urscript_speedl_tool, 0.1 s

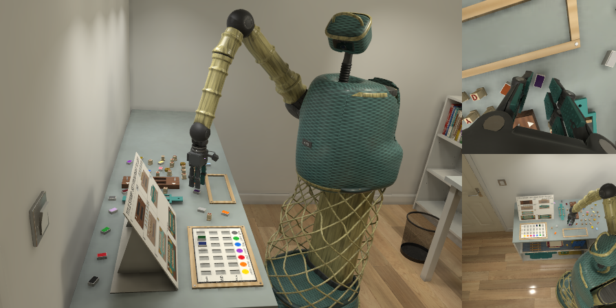R -82 744 1486, 0 100 0, -38 0 -92, 34. Base. Camera 799, 3 37 93, 100 -9 0

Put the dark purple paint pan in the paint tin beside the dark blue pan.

speedl(in_tool([0.012, -0.005, 0.068, 0.00, 0.00, 0.00]), a=5)
rq_move(193)
set_base([0.000, 0.000, 0.00])
